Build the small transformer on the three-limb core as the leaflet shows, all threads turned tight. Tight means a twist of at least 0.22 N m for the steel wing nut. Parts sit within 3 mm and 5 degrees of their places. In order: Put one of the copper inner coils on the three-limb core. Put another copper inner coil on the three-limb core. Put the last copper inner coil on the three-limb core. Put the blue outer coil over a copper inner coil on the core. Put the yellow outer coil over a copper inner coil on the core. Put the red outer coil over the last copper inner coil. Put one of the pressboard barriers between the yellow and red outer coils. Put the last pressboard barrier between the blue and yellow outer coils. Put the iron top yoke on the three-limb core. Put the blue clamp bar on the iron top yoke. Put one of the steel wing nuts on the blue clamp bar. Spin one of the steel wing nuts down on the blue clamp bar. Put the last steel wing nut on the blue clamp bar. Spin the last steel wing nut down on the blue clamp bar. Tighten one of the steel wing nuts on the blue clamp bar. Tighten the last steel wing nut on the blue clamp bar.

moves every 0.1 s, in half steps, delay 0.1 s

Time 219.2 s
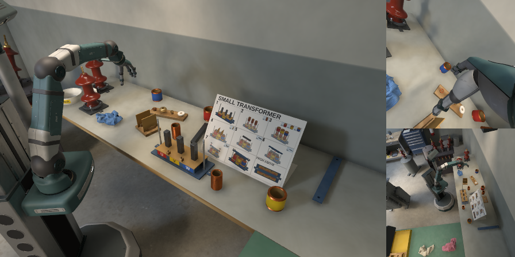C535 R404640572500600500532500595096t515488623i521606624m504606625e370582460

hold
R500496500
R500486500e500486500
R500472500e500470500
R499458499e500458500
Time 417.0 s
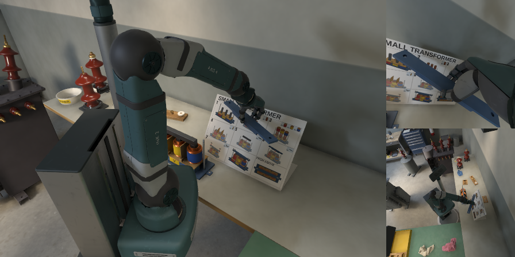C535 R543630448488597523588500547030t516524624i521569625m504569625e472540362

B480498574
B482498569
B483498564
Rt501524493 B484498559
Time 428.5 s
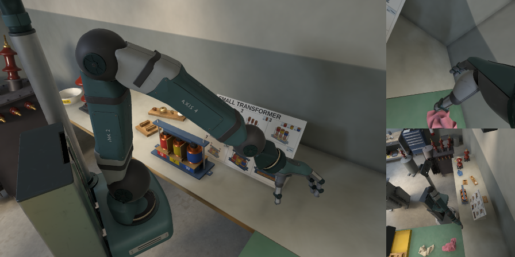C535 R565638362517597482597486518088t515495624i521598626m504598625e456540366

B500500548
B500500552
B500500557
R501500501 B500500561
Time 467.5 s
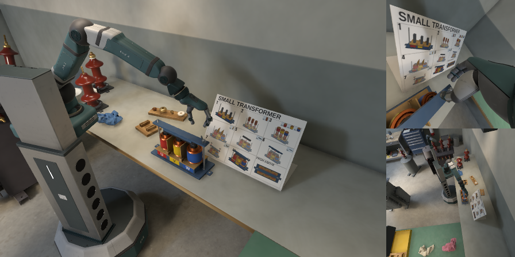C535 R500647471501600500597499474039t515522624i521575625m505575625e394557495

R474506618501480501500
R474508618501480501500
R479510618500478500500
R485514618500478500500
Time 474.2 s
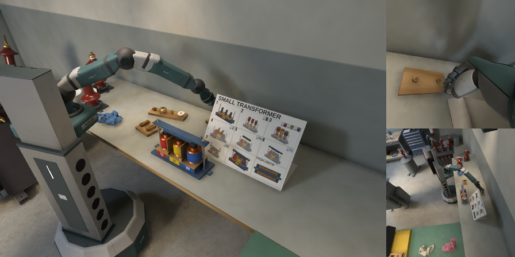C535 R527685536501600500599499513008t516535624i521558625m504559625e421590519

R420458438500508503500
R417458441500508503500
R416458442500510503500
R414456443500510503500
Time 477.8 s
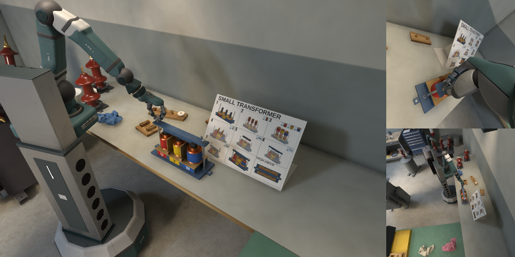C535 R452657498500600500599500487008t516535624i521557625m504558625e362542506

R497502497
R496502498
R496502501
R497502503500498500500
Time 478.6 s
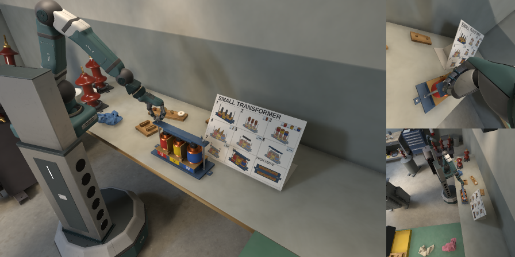C535 R452658498500600500599500487008t516535624i521557625m504558625e362542506

hold
R499500499
Ri499495498
R499500499
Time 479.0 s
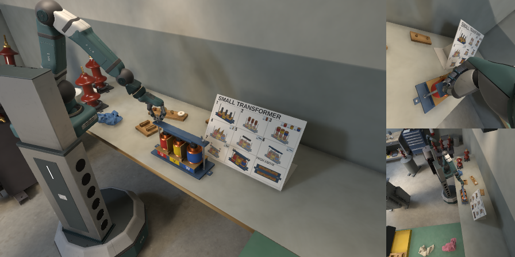C535 R452658498500600500599500487008t515535624i522556625m504558625e362542506

hold
hold
R499504499500500500500
R499506499
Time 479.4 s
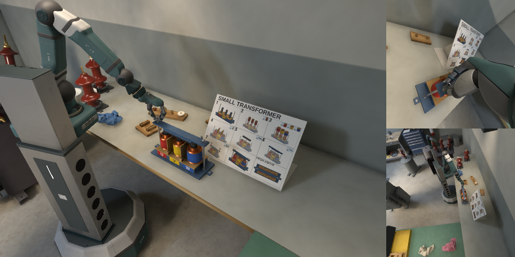C535 R452658498500600500599500487008t515535624i522557625m504558625e362542506

R500508500
R500508500
R499506499
R499502499
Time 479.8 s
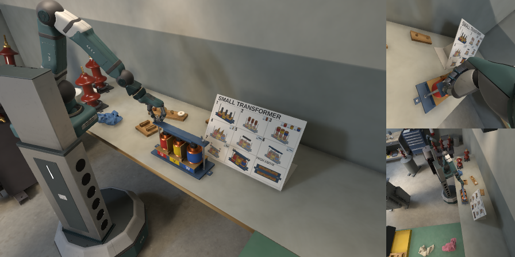C535 R452660498500600500599500487008t515535624i522557625m504558625e363542506

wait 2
R499500496t500506498i499497499m500497499
R499500496500502500500t500501500i500499500m500499500
R499500496t500498500i500502500m500502500
R499498496t499496500i500504500m500504500
R501496499t499490500i500511500m500509500
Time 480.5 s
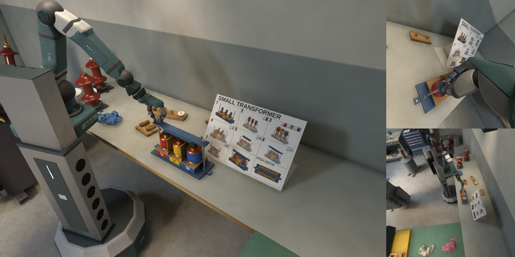C535 R452659498500600500599500486011t516533625i522559625m504559625e363542506

R504494502500498500500t499483500i500518500m500516500
R507494507t500487500
R511496512500496500500t500493500i499508500m500508500
R521498516500496500500i499501500
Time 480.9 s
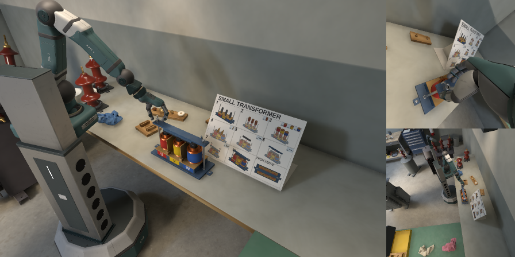C535 R453658499500600500599500487043t515518625i522577625m504575625e363542506

R529498517500494500500
R536500510i500499500
R537500501
R533500488500502500500
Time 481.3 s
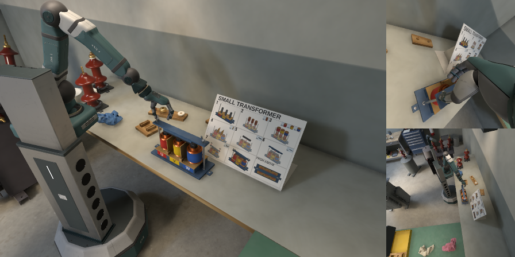C535 R459658501500600500600500490046t515515625i521576625m504575625e367543506

R525500477500506500500t500505499
R512500469500508500500t499506499
R501500466500508500500t496507499
R488502467499506499500t491507499
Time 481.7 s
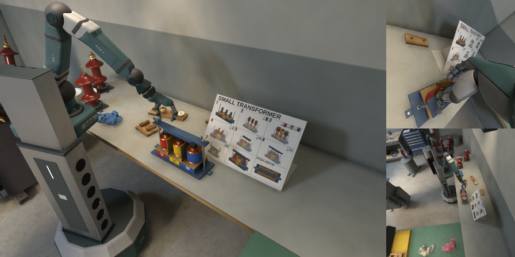C535 R463658496500600500599500486044t523517624i521576625m504575625e371544505

R478502474499506499500t491504499
R469502485t490501499
R468502498t491498500
R469502510500498500500t494495500
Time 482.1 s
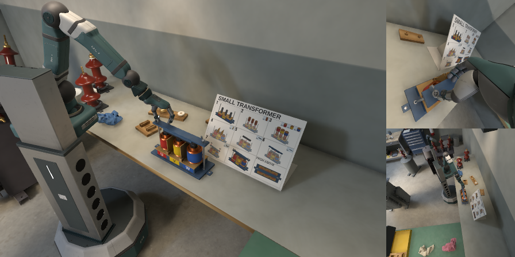C535 R459658492500600500598500482036t514525623i521576625m504575625e369544504

R474502522500496500500t497494501
R485500531500492500500t500493501
R496500534500492500500t502493501
R510500531500492500500t504494501
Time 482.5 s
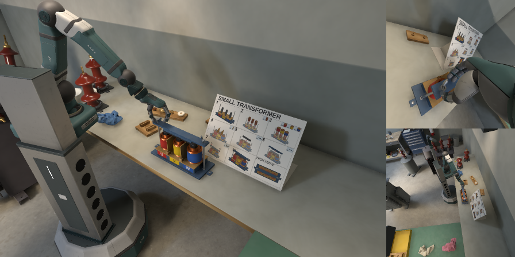C535 R455658496500600500599500486040t509520624i521576625m504575625e365543505

R520500528500494500500t506495501
R528500515500496500500t507498501
R531502507t508500501
R530500494500502500500t507503500
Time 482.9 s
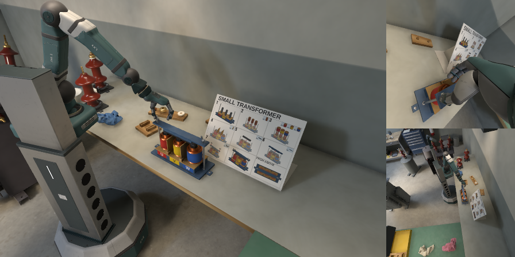C535 R459658500500600500600500490048t512512625i521576625m504575625e367543506

R526500484500504500500t505506500
R516500485t503508500
Rt500509499
Rt498509499
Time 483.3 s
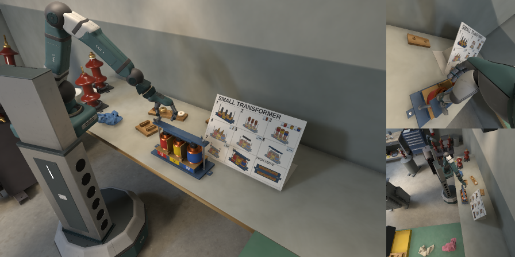C535 R463659499500600500599500489047t520513625i521576625m504575625e371544505

Rt497508499
Rt496507499
Rt495506499
R501498499t495505499
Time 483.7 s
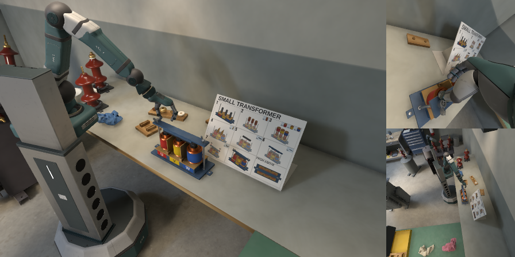C535 R463659499500600500599500488041t518519624i521576625m504575625e371544505

hold
Rt496502500
R500500492500502500500t496501500
R502500479500504500500t496500500
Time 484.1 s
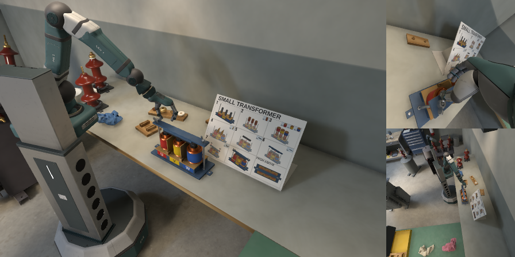C535 R463658498500600500599500488039t516522624i521576625m504575625e371544505

R497500470500506500500t496499500
R488500470500508500500
R477502478500506500500t496498500
R469502488500504500500t496497500
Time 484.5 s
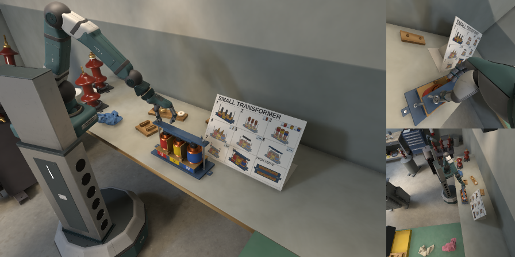C535 R462658493500600500599500483038t515522624i521576625m504575625e370544504

R466502499t497495500
R470502512500498500500
R477502522499494501500t500494501
R488500531500492500500t501494501
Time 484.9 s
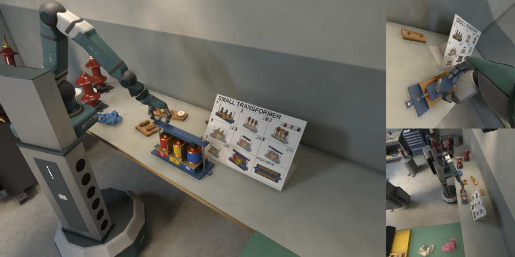C535 R455659494500600500599500484040t511520624i521576625m504575625e365543505

R498500532500492500500t502495501
R510500531500492500500t504496500
R522500526501494501500t505498500
R529500517501496501500
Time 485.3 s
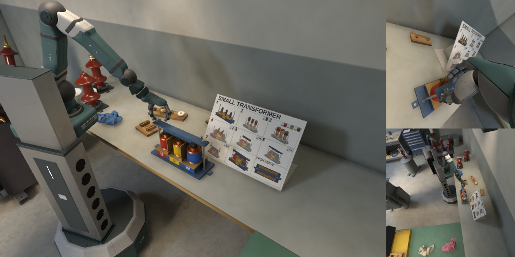C535 R456659499500600500599500489046t511515624i521576625m504575625e365543506

R531500504t506502500
R530500491500502500500t505504500
R525500480501504499500t504507500
R517500471500506497500t502508500
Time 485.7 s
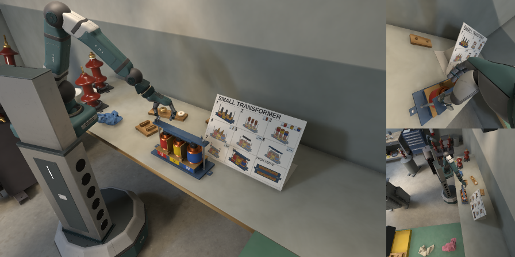C535 R462659500499600500599501489049t517511625i521576625m504575625e370544506

R504500466499508499500t499510499
R493500466500508500500t495509499
R481502471500506500500t493507499
R472502479500504500500t491503500
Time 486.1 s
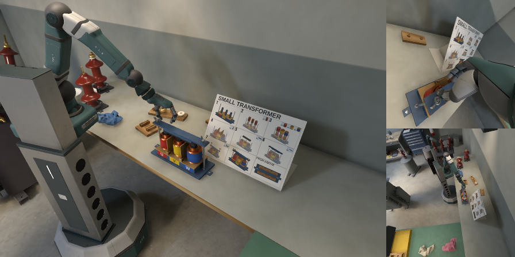C535 R462659494500600500599500484039t524521624i521576625m504575625e371544504

R468502492t489499500
R467502506t487495501
R471502519500496500500t488491501
R478502529500492500500t493490501
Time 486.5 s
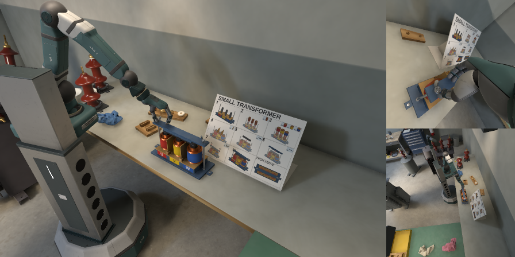C535 R456659493500600500599500483035t511525623i521576625m504575625e366543505

R492502532500492500500t497491501
R506502533500492500500t501492501
R518502527500492500500t504494500
R525500521500494500500t506496500
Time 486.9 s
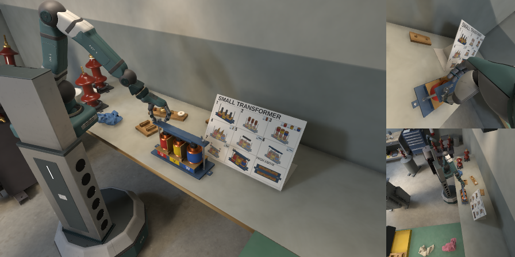C535 R456659499500600500599500488044t507516624i521576625m504575625e366543506

R522500512t508499500
R514500506t509502501
Rt508505501
Rt506507500
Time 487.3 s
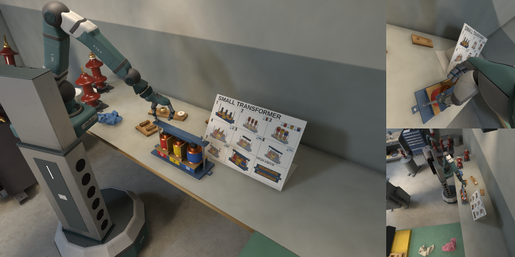C535 R459659501500600500600500490050t513511624i521576625m504575625e369544506

Rt504508500
Rt503508499
Rt502508499
Rt501507499
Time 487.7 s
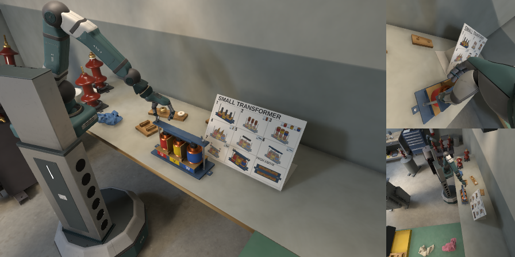C535 R459659501500600500600500490044t518517624i521576625m504575625e369544506

Rt500506500
Rt499505500
R506500497
R517500492t499504500
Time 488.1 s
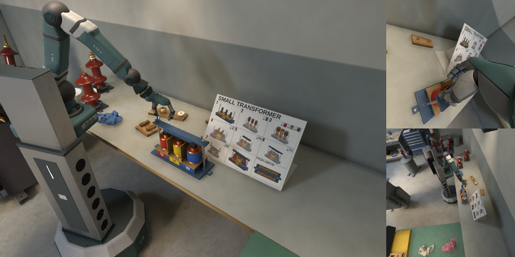C535 R459659501500600500600500490041t517519625i521576625m504575625e369544506

R523500484500502500500t498503500
R522500474500506500500
R509500469500508500500t497504499
R498500466500508500500t497503499
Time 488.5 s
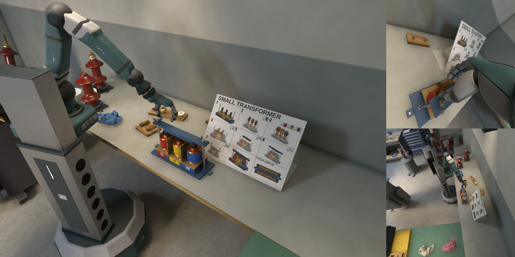C535 R463659497500600500599500487041t518520625i521576625m504575625e371545505

R485500470500506500500t496502499
R477500478500506500500t495500499
R469502488t494498500
R467502500t494496500
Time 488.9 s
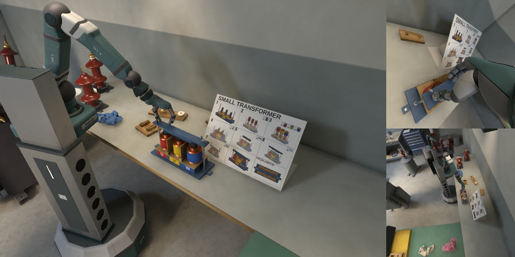C535 R460659492500600501598500482036t517525623i521576625m504575625e370544504

R470502515500496500500t496494501
R477502525500494500500t498493501
R489502529500492500500t500492501
R502500531500492500500t502493501
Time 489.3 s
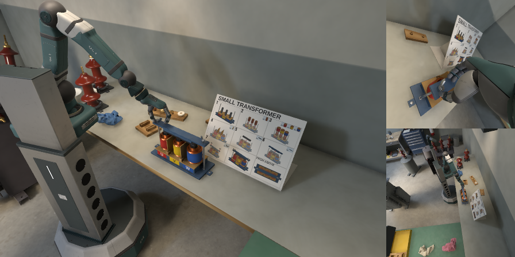C535 R455659495500600500599500485040t511521624i521576625m504575625e366543505

R510500529500492500500t503495500
R519500523500494500500t505497500
R526500514t506499500
R528500504t506502500
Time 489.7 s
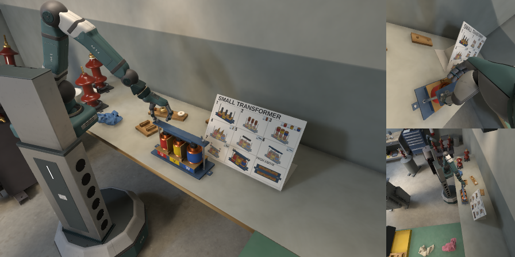C535 R457659500500600500599500490047t511513624i521576625m504575625e367543506

Rt506504500
R493500501t505507500
R481490504t504510500
R484472504t503509500
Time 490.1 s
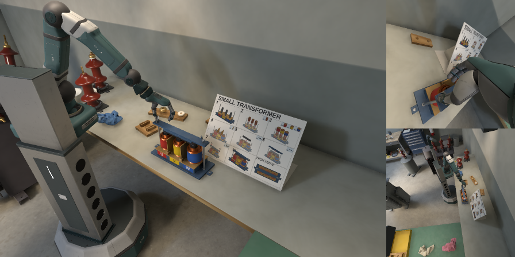C535 R458659501500600500599500490045t517516624i521576625m504575625e367543506

R509462492t499503500
R545466472500506500500t498500500
R571478453500510500500t497499500
R584490438500512500500t498499500
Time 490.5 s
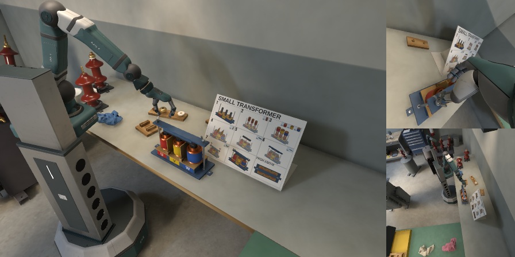C535 R465652496500600500599500486042t516519624i521576625m504575625e369544505

R586496431500512500500
R584500426500512500500
R582500423499510499500
R579500421499510499500
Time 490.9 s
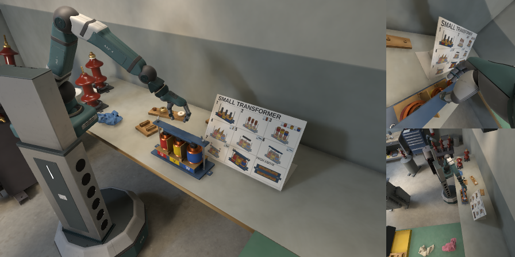C535 R483652481499600500598501478042t515519624i521576625m504575625e383550500

R576500418499512499500
R574500415499512499500
R569500410499512499500
R565500409499512499500
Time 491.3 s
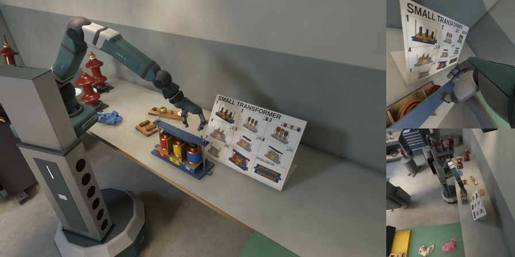C535 R497652467499600500596501471042t515519624i521576625m504575625e392556495

R555508421499510499500
R536520445499506499500
R519530468499504499500
R506534486
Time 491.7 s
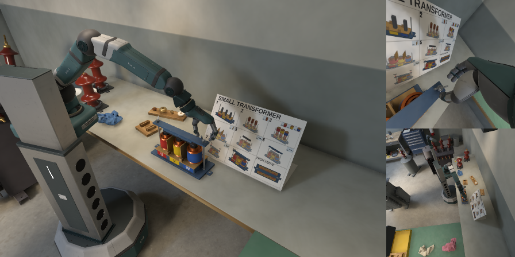C535 R507655452499600500594501466042t515519624i521576625m504575625e402566487

R501530501
R500516514500498500500
R504506521500496500500
R509500522
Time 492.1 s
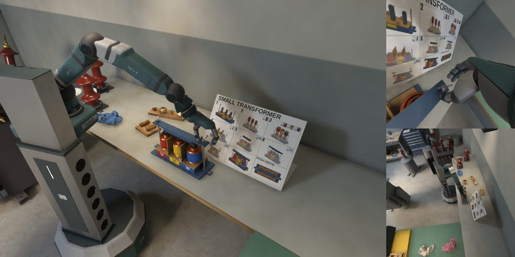C535 R507659454500600500594500466042t515519624i521576625m504575625e404568487

R514500517500496500500
R518500513
R521500511500498500500
R524500505t503502500
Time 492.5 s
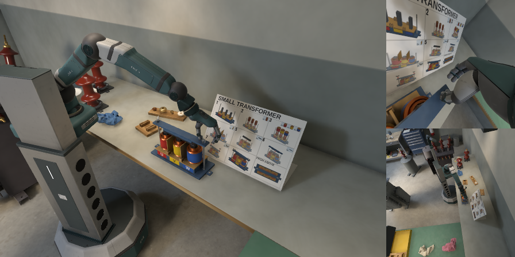C535 R510659456500600500595500468044t513516624i521576625m504575625e405570488

R523500498
R520500489t504505500
R516500488t505508500
R512500492t504511500
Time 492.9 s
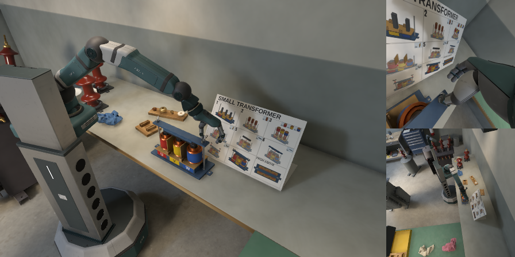C535 R514659455499600500595501468051t515509625i521576625m504575625e408573487

Rt502514499
Rt501516499
Rt499515498
hold
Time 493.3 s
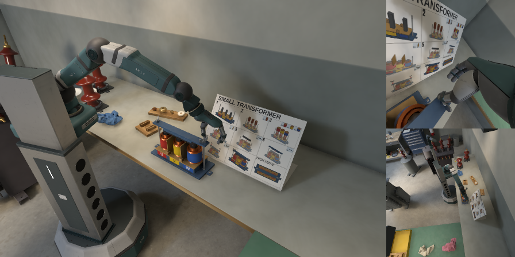C535 R515659455500600500595500468043t518517625i521576625m504575625e409574487

Rt498511498
Rt497509499
Rt496508499
hold
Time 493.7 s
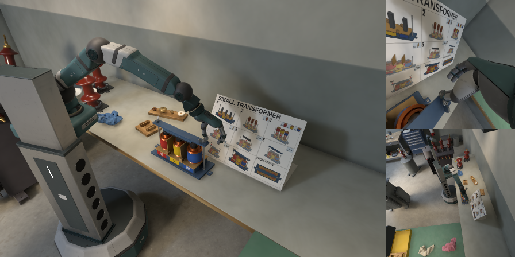C535 R515660455500600500595500468039t518521624i521576625m504575625e409574487

Rt495505499
R503500494
R503500492t495503499
R503500486500502500500
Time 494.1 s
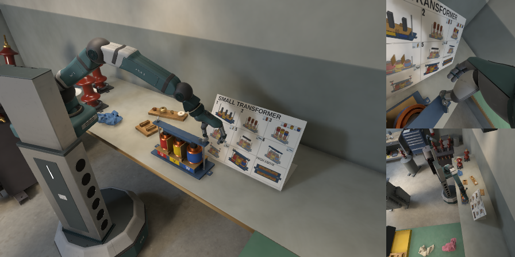C535 R515660455500600500595500468039t517522624i521576625m504575625e409574487

R503498486t495502499
R502498487t493502499
hold
Rt490503499
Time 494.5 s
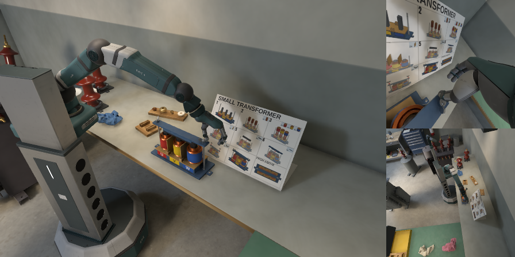C535 R515660453500600500594501467041t520520624i521576625m504575625e409575486

Rt489503499
Rt488503499
Rt487503499
R500500492499500499500t486502499
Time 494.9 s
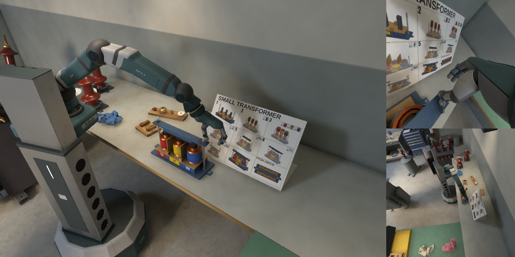C535 R515660453500600500594500467041t520519624i521576625m504575625e409575486

R498500489t485502499
R496500487500500500500t484502499
R495500486t483502499
R496500487500500500500t482501498
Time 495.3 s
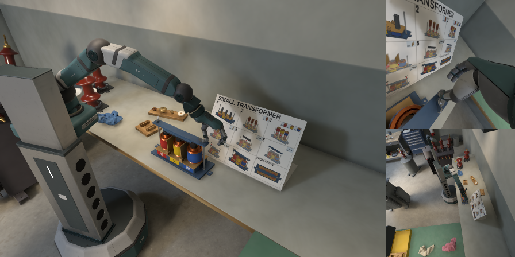C535 R515659452500600500594500466040t521521625i521576625m504575625e409575485

R496500487t480500498
Rt479499498
R497500491499498501500t477499498
Rt475499497
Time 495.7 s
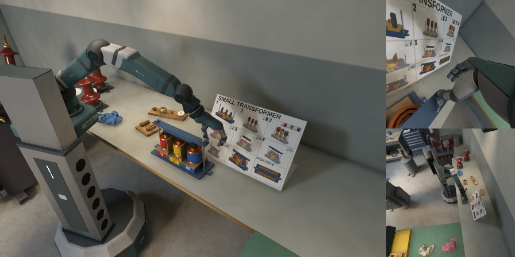C535 R515659451500600501594500465040t522520624i521576625m504575625e409575485

Rt474499497
Rt473499497
Rt472498496
R501500501t471498496
